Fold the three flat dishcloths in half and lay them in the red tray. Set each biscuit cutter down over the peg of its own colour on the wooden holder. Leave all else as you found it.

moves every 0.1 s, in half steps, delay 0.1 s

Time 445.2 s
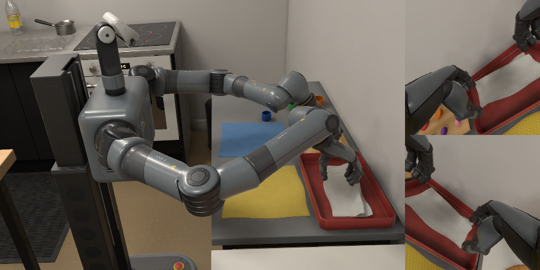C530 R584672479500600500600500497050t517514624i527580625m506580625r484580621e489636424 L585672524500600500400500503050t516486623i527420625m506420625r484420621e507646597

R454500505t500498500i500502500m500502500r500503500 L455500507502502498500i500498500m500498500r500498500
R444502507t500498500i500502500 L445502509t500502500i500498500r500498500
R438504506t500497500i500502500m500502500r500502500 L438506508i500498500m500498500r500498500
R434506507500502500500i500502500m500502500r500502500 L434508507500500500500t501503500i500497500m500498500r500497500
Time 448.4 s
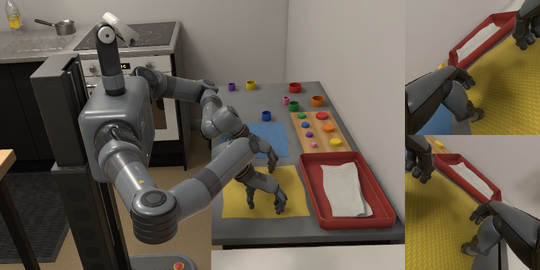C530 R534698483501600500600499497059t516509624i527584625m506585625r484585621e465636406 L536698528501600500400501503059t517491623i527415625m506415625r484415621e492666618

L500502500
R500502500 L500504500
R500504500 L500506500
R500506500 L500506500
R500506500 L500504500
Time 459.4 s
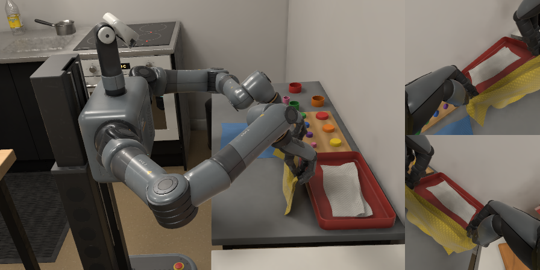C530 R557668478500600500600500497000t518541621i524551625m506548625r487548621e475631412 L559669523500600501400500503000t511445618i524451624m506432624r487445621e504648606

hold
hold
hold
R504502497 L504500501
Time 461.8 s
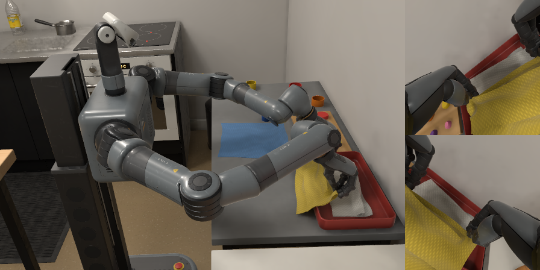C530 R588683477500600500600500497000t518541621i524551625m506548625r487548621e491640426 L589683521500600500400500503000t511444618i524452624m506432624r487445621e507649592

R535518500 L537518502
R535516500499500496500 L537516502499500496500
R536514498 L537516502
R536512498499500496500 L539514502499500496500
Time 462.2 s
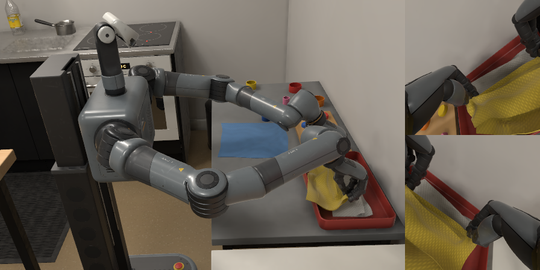C530 R595687477502600500600498497000t518541621i524551625m506548625r487548621e495642431 L597686521502600500400502503000t511444618i524452624m506432624r487445621e508649586

R536512498 L538512500
R536512498 L536512500501500496500
R532514499499500496500 L533514501
R526516500 L529514501499500496500
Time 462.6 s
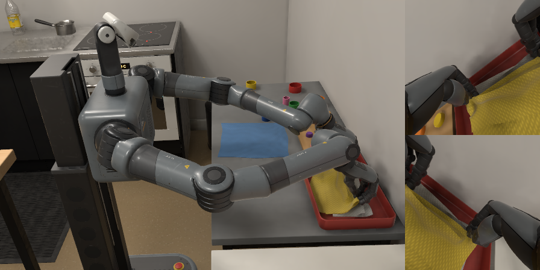C530 R603689477503600500600497497000t518541621i524551625m506548625r487548621e498644437 L604690520503600500400503503000t511444618i524452624m506432624r487445621e508648579

R522516500 L525514502
R518514499 L519516503
R514514500 L514514502
R510510500500500498500 L510510500
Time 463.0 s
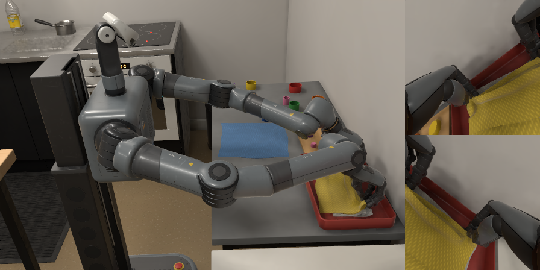C530 R608693477504600500600496497000t518541621i524551625m506548625r487548621e500645442 L609693520504600500400504503000t511444618i524452624m506432624r487445621e507648573

R506506499 L509506503
R502504498
hold
R500500500
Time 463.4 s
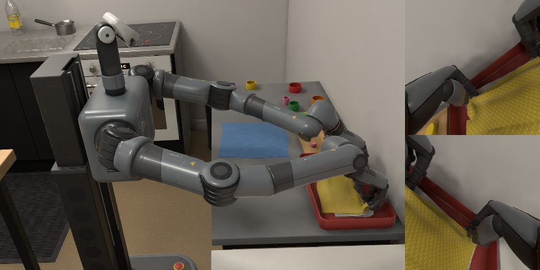C530 R609695477505600500600495497000t518541621i524551625m506548625r487548621e501645442 L611694520505600500400505503000t511444618i524452624m506432624r487445621e507648571

hold
Rt504530484
Rt503521490i499484492m500496496r500505500 L500500500t507489494i499511494m500507497r500497501
R498498498t500500499i500502499m500510499r499511500 L498500500t502512502i501491501m500503499r499490501
Rt499485502i501516500m500517501r498522502 Lt505528506i502482501m500499500r499491500
R496498501t499481503i502517499m500515500r499516500 L496498501500500498500t505530506i502478501r499491499
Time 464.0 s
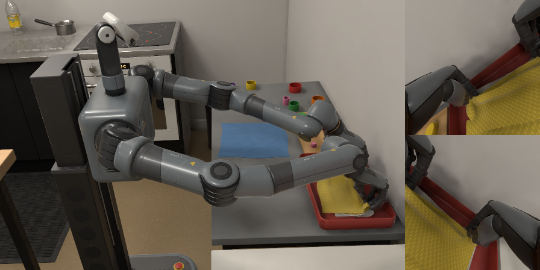C530 R609694477505600500600495497000t518541621i524556625m506556624r486558622e501645442 L610694521505600500400505503000t511451618i524448623m506432624r486438621e507648572

R496498501t499480503i502516499m500516500r499511499 L496498499t508532505i502478501r499493500
R496498501t500492501i501507500m500508500 L496500499t503513501i501492500
R496498501i500501500m500504500 Lt501503500
Rt500501500 L498500498i500502500r500499500
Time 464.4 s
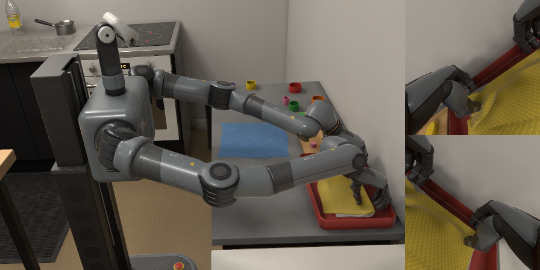C530 R608694477505600500600495497031t517523624i526570625m506570625r485569621e500645441 L610694521506600500400506503032t517478623i526429624m506431624r485431621e507649573

L498498500
hold
hold
hold
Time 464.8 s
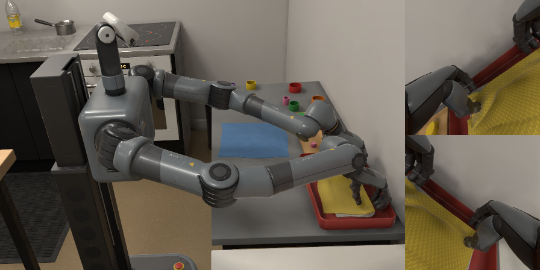C530 R608694477505600500600495497029t517524624i526569625m506569625r485569621e500645441 L610694521506600500400506503028t517476623i526431624m506431624r485431621e507649574

R498490500 L500492500
R498478500 L498480500500500502500
R498466500500500502500 L498466500
R496458501 L496458499501500504500e504472501
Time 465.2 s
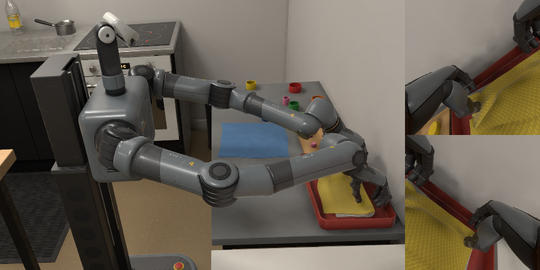C530 R608690477504600500600496497029t517524624i526569625m506569624r485569621e500643441 L609690521505600500400505503028t517476623i526431624m506431624r485431621e508647574

R490452500500500502500 L488452498
R480452499 L478452500
R470456501500500502500 L470456501500500502500
R462462500501500504500 L464464502501500504500
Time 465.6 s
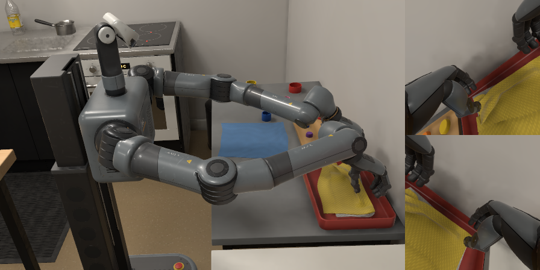C530 R603679477503600500600497497029t517524624i526569625m506569624r485569621e499639437 L604679521503600500400503503028t517476623i526431624m506431624r485431621e509643579

R460470501 L460470501
R458478501 L458478501501500504500
R456484501501500504500 L456482501
R453486500 L456486501
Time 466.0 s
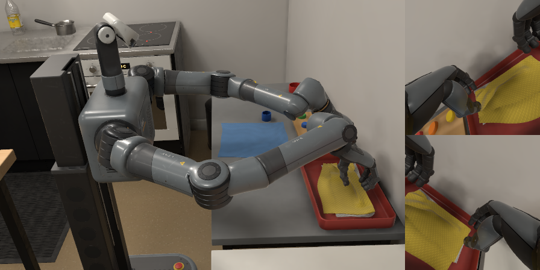C530 R595675477502600500600498497029t517524624i526569625m506569624r485569621e494637430 L596675521501600501400501503028t517476623i526431624m506431624r485431621e508644587

R462492500 L462492500500500502500
R474498500498500502500 L471496499
R486500500 L486500500
R496500501
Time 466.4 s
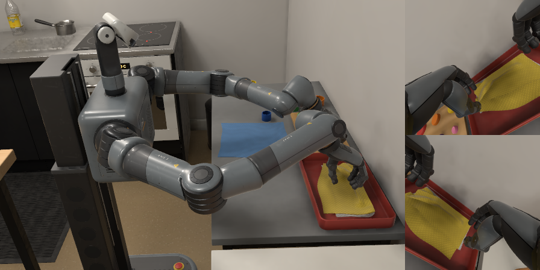C530 R588674477500600500600500497029t517524624i526569625m506569624r485569621e492636426 L590674521501600501400501503028t517476623i526431624m506431624r485431621e508645591

hold
hold
R492498503t500498500i500503500m500503500r500503500 L492498503t500504500i500497500m500496500r500496500
R481496509t500496500i500504500m500504500r500504500 L483496509i500496500m500495500r500495500
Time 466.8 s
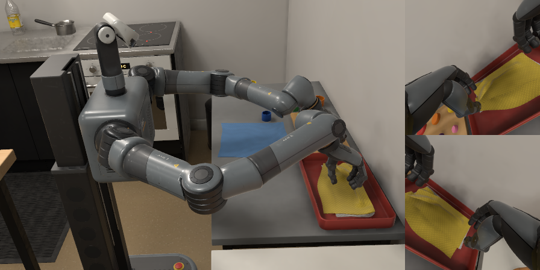C530 R587674478500600500600500497031t517523624i526570625m506571624r485571621e491636426 L589674522500600501400500503031t517477623i526429624m506429624r485429621e508645592

R470494515 L472494517e493502532
R463492520i500502500r500502500 L461494523498502500500e489500546
R454492526500502500500 L453494532e486504553
R445492533 L448492539
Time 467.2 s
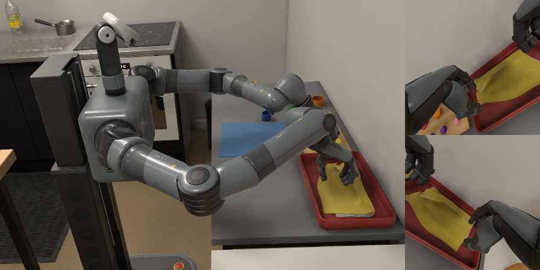C530 R580673482501600500600499496037t517520624i526573625m506573625r485573621e489635423 L582673526501600500400501504037t517480623i526427624m506426624r485426621e506646601

R440492540502502500500e492500487 L443492546500502500500
R439492547e497500494 L441492550
R442496552500502500500e505500503 L444496556500502502500
R445498558 L449498559
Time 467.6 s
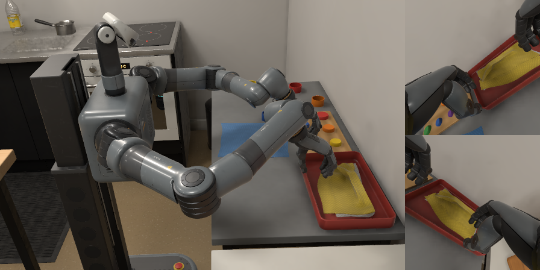C530 R568671492501600501600499495037t517520624i526573625m506573625r485573621e488634422 L570671537501600500400501505037t517480623i526427624m506426624r485426621e500648615

R450500565 L454502564500502502500
R452500569500502500500 L454502568
R455502572 L457502572500502500500
R458502576 L460502576500502500500
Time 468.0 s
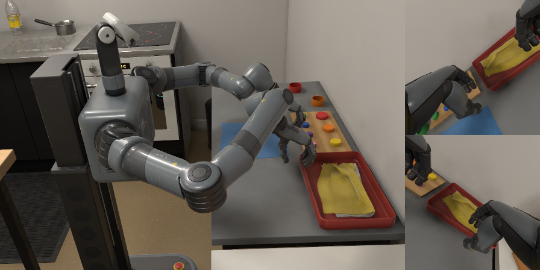C530 R558672507501600501600499494037t517520624i526573625m506573625r485573621e493634428 L560672552501600499400501506037t517480623i526427624m506426624r485426621e489649630

R458502578 L462504579500502502500
R460504579500502500500 L463504581500502502500
R462504579 L464506579e422472557
R464504579500502500500 L466506579500502500500
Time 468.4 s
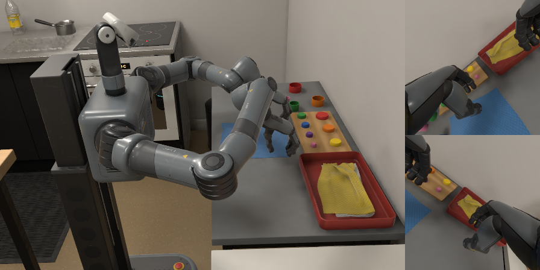C530 R549672524501600501600499493037t517520624i526573625m506573625r485573621e500634439 L553673569501600499400501507037t517480623i526427624m506426624r485426621e474645643

R464506579 L468506578
R466508577 L470508578500502502500
R470508574500502500500e521508567 L472510574
R471512570 L473512569
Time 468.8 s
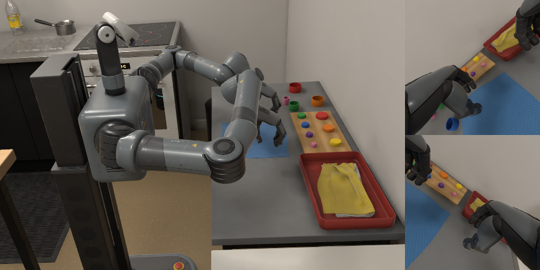C530 R542674541501600501600499491037t517520624i526573625m506573625r485573621e506635454 L546675586501600499400501509037t517480623i526427624m506426624r485426621e455635652

R474520565500502498500 L477520567500502500500
R476530563 L478530562
R477540556 L481540556
R482544550 L484546549
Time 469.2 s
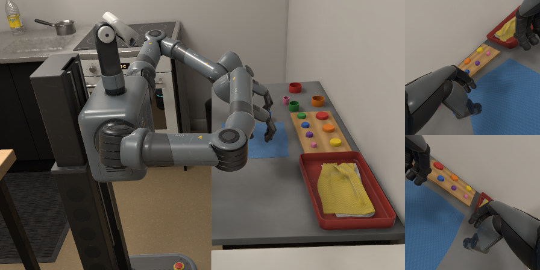C530 R537680555501600500600499490037t517520624i526573625m506573625r485573621e508637467 L542681600501600500401501510037t517480623i526427624m506426624r485426621e442619652

R486542541 L488542540500500500500
R489536532 L491536532
R492528524500502500500 L492528524
R494518515 L495520517
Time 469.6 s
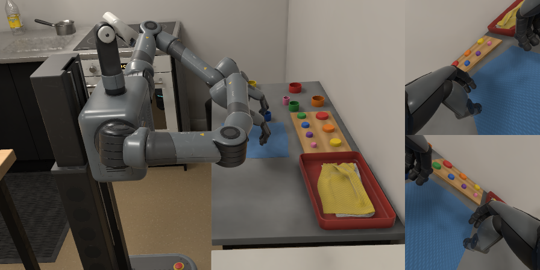C530 R535689563501600500599499489037t517520624i526573625m506573625r485573621e508640475 L540689608501600500401501510037t517480623i526427624m506426624r485426621e439611650

R497510507 L497510509
L498502502
R500500500
hold
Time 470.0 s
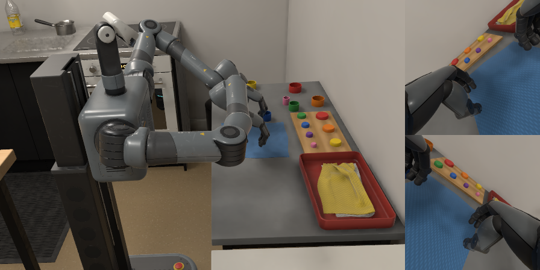C530 R535690563501600500599499489037t517520624i526573625m506573625r485573621e508640476 L539690608501600500401501510037t517480623i526427624m506426624r485426621e439611650

R500500500 L500500500
R500508500 L500508500500502500500
R500518498e499514496 L502518500
R500526498e498522498 L502526498500500498500
R500530500e498516500 L500528500
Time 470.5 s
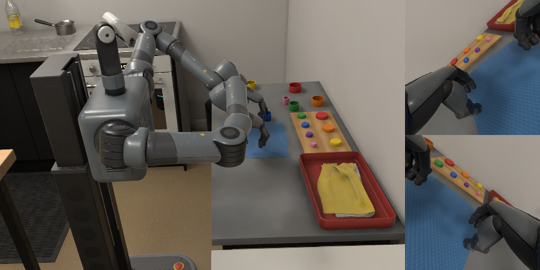C530 R535693563501600500599499489037t517520624i526573625m506573625r485573621e507643476 L540693608501600499401501511037t517480623i526427624m506426624r485426621e439614651

R500528500e498514500 L500526500
R500524500e498514500 L500522498
R500514498e499506496 L500514498
hold
